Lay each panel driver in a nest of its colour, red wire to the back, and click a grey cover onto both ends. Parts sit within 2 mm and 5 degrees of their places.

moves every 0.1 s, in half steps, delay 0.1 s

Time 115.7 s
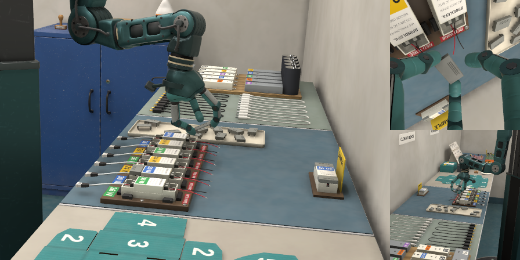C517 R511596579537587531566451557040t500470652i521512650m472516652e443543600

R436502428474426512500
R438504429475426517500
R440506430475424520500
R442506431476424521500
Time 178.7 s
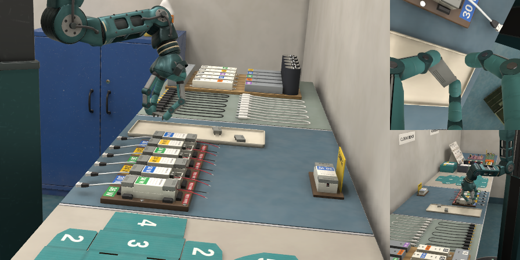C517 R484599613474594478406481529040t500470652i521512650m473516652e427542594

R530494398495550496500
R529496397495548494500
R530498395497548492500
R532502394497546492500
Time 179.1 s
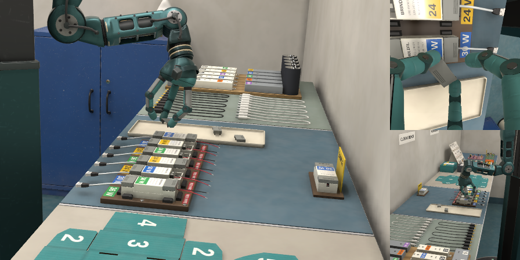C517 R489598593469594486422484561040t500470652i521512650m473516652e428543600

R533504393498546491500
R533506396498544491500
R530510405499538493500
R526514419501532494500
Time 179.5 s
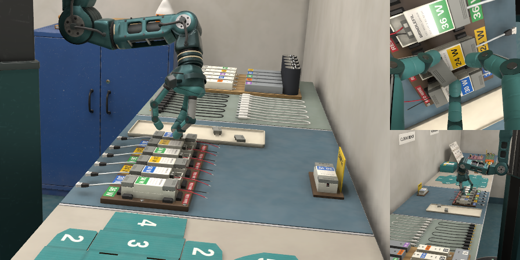C517 R495598572471596496445487583040t500470652i521512650m473516652e438543602

R519518440502524496500
R514518459500516497500
R507512479499508498500
hold
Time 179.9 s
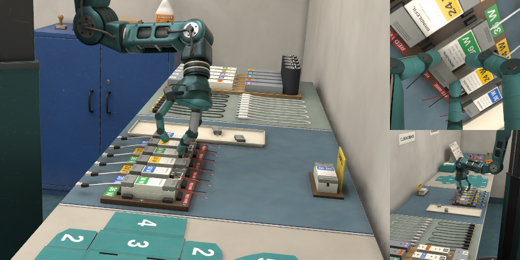C517 R500602558474596503462487591040t500470652i521512650m473516652e447543598

R500500500
hold
hold
R500504500
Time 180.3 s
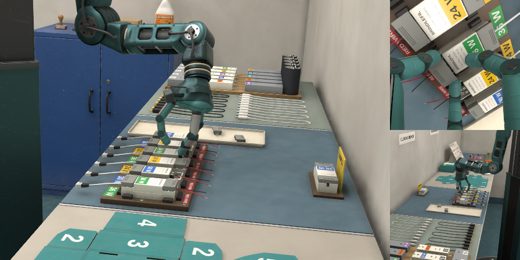C517 R500602558474597503462487592040t500470652i521512650m473516652e447543598

R500508500500498500500t500504499m504497499
R500512500t500501500m502499500
R500512500t500499500m499500500
R500510500t500499500i501501500m499501500
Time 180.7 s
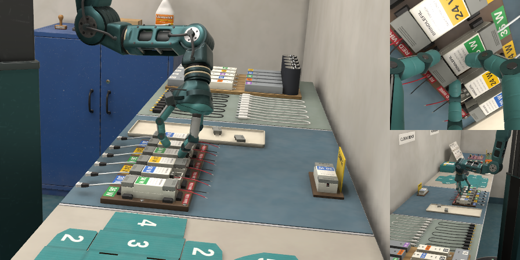C517 R500604558474597503461487591041t500469653i521512650m472516653e447543598

R500506500t500498500i502501500m498501500
Rt500498500i503502500m498501500
Rt500496500i507504501m496502500
Ri508504502m497502500
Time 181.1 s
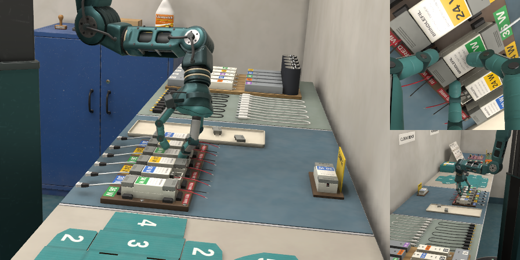C517 R500605558474597503461487591046t500467653i523513650m470517653e447543598

Ri507504502m499501500
hold
R500490500
R500476503i502501500
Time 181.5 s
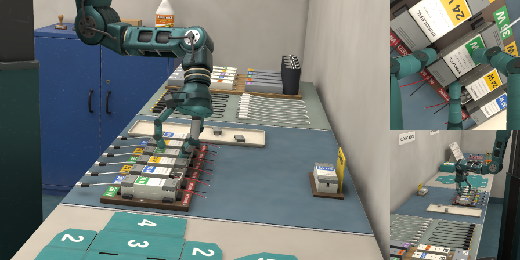C517 R500605558474597502461487591055t500464653i530518652m468518653e447543598

R505466519499498498500
R511464540499496498500
R519470566502494499500
R527476590503492500500
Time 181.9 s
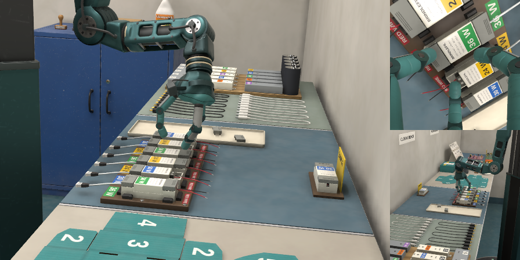C517 R502598565475597501459488590056t500464653i532518652m468518653e446543600

R532486607504490502500
R537492616502488503500
R536498621501488502500
R536502621503488500500
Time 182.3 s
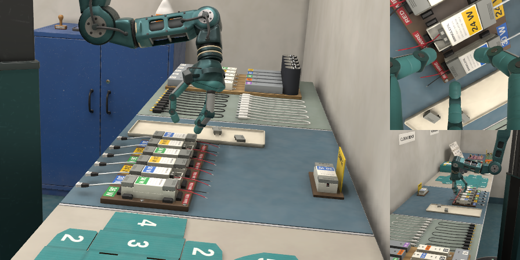C517 R509596588474597500452487587056t500464653i532518652m468518653e450542602

R536506621503490500500
R536510621503490500500
R535516620502490499500
R534522615502492499500
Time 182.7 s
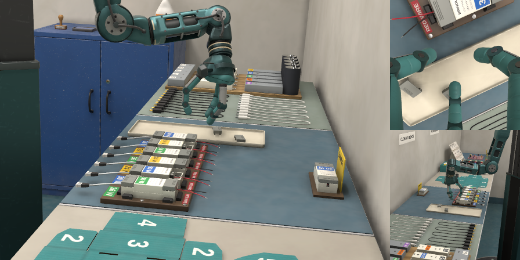C517 R515597609474597499446487583056t500464653i532518652m468518653e456541606

R529528599502494499500
R524532580500494500500
R515534552
R509530528500498500500
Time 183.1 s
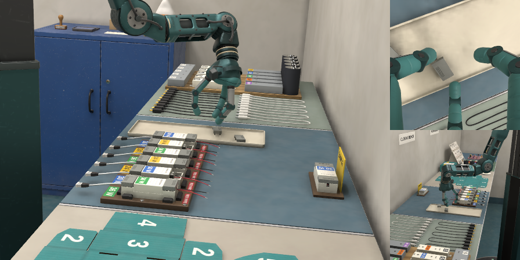C517 R521603628474597497442487580056t500464653i532518652m468518653e466538615

R503520510
hold
hold
hold
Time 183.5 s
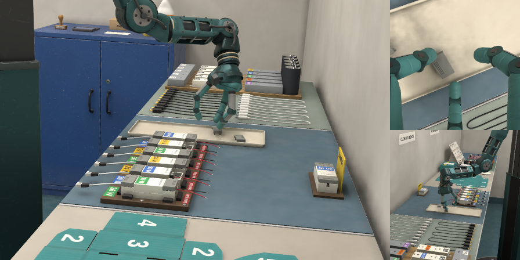C517 R522607631474597497442487580056t500464653i532518652m468518653e468536617

R502512499500510500500
R503522500500518500500
R503524500500514500500
R501520502t500503500i498499500m503498500
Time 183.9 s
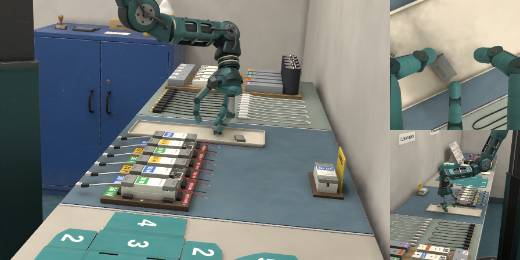C517 R522609631474597499448487584056t500464653i532518652m468518653e470536618

R500512500t500505500i496498500m505497500
R500506500t500505500
Rt500505500i496498500m505497500
R500500500t500501500i496498500m501500500
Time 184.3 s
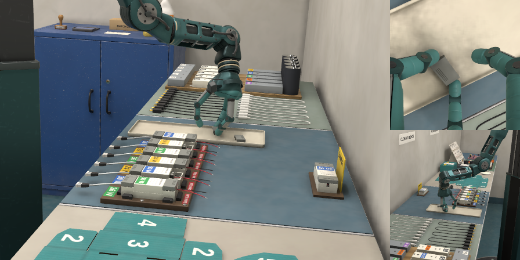C517 R522612631474597499449487585048t500468653i529517652m472516653e471535618

Rt500503499i497498499m504497498
Rt500506498i494497498m508495497
hold
Rt500507498i496497499
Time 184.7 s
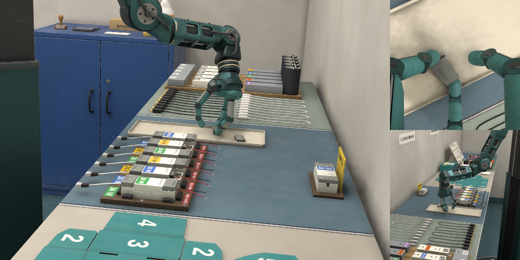C517 R522612631474597499449487585043t500469653i524514651m473515652e471535618

R500498500
R500486500
R498472497502500499500
R494460482502502499500
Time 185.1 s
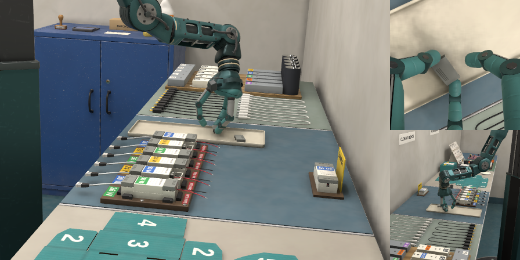C517 R522609631474597499448487585040t500469653i521512651m473515652e470536617

R486458463
R478460436500504500500
R471466414501506502500
R466476397501508502500
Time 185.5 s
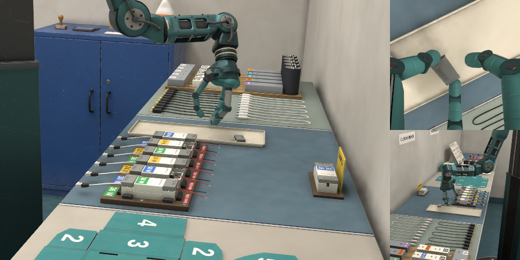C517 R519602622475597500450487586040t500469653i521512651m473515652e465538613

R464482391501508502500
R462490390498508501500
R464494391498508501500
R463500394497508500500
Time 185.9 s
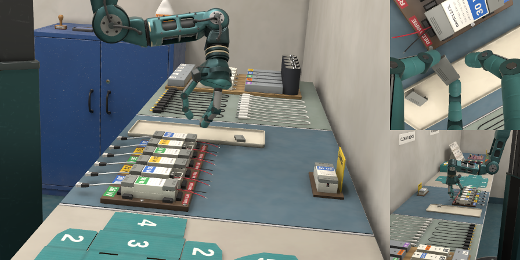C517 R510598597474597503456486589040t500469653i521512651m473515652e452542603

R467502399497508500500
R471508411497506500500
R476512427497506500500
R482518448
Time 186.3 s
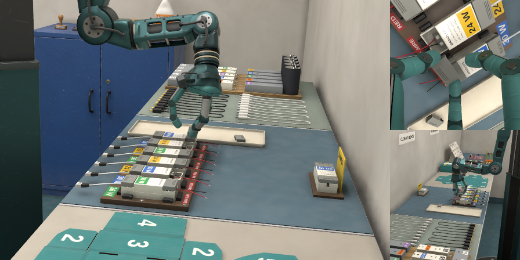C517 R505599580475597504460486591040t500469653i521512651m473515652e447543601

R489520466498502501500
R495514484498502501500
R498506494
hold
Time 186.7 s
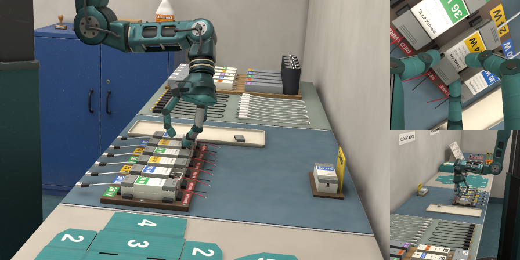C517 R502602574474596504462486592040t500469653i521512651m473515652e446543601

hold
R503504500497498500500
R503508500t500505499m506497499
R503512500t500502500m502499500
R500512500t500499500m499500500
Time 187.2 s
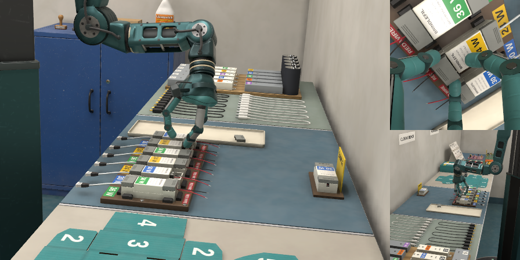C517 R503603574474597502462488592040t500469653i521512651m473515652e446543601

R500510500t500498500i501501500
R500506500t500498499i502501500m499501499
Rt500498499i503502500m498501499
Rt500495500i507504501m496503500
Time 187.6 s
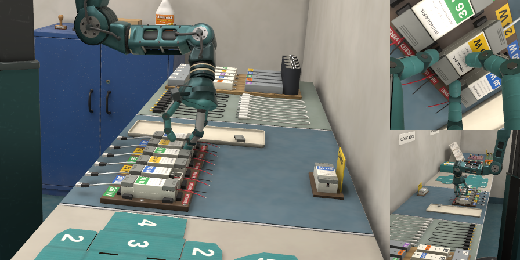C517 R503605574474597502462488592043t500467653i521512651m472516653e446543601

Rt500496500i508504501
Rt500498500i507504501m498501500
Ri505503501
hold
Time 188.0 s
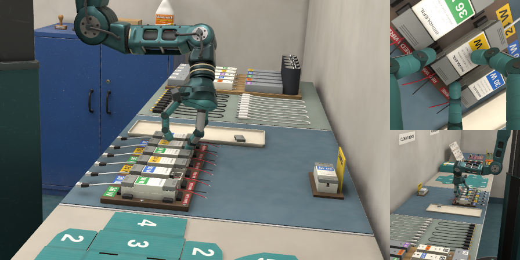C517 R503605574474597502462488592055t500463652i529517652m468518652e446543601

hold
R500490500
R501476502
R509466511499498498500
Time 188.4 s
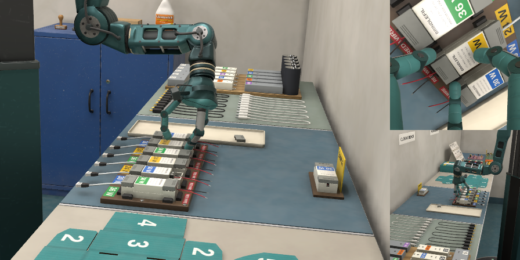C517 R503604574474597502462488592056t500463652i531518652m468518652e446543601

R518462524500496497500
R537468545500492497500
R553476562502490499500
R565488576501488502500
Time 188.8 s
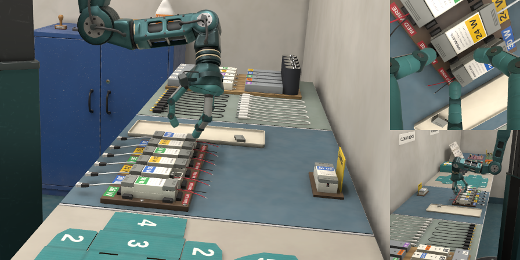C517 R508597580476597501458489590056t500463652i531518652m468518652e448543601

R571494584501488502500
R572502586501486502500
R572508586501486502500
R568518581500488500500
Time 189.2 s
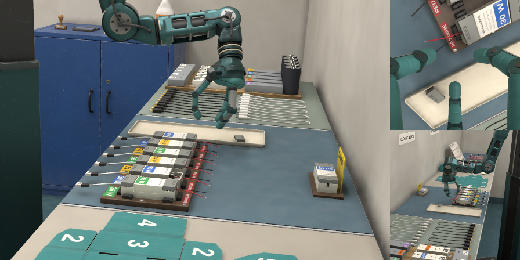C517 R522596597475597499450488586056t500463652i531518652m468518652e461540604

R562524576500490500500
R549530560502492499500
R537532545502494499500
R522534526503496500500
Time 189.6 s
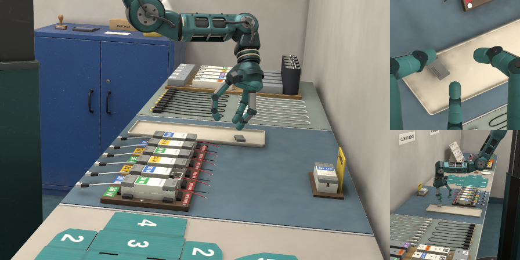C517 R535603612474597497444488582056t500463652i531518652m468518652e477534612

R511528514
R502518503
hold
hold
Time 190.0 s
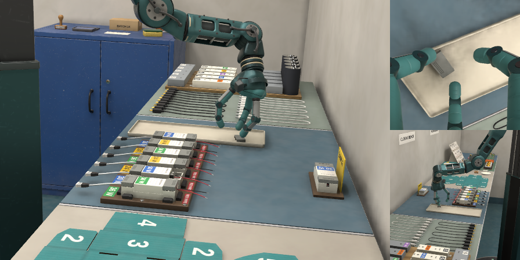C517 R536607614474596497443487581056t500463652i531518652m468518652e479532613

hold
R502506499
R503512500
R503514500
